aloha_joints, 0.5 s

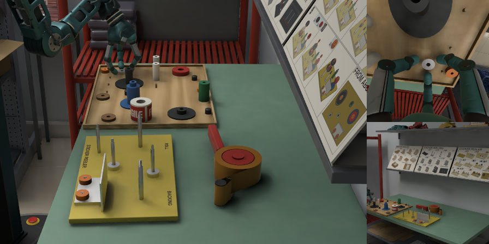R joints -79 14 99 -39 -100 -116, 223 367 27, 0 0 -100, -100 -4 0, 40, tips 0 -28 152, 25 14 153, -24 14 152. Torso joints 673. Base. Camera 1012 -1202 688, -31 84 -44, 94 35 1
[-1.374, 0.249, 1.733, -0.686, -1.740, -2.016, 0.27, 0.000, -0.028, 0.152, 0.025, 0.014, 0.153, -0.024, 0.014, 0.152, 0.673, 0.000, 0.000, 0.000]

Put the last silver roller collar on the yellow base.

[-1.374, 0.245, 1.725, -0.684, -1.730, -2.007, 0.20, 0.000, -0.023, 0.152, 0.019, 0.011, 0.153, -0.020, 0.012, 0.152, 0.673, 0.000, 0.000, 0.000]
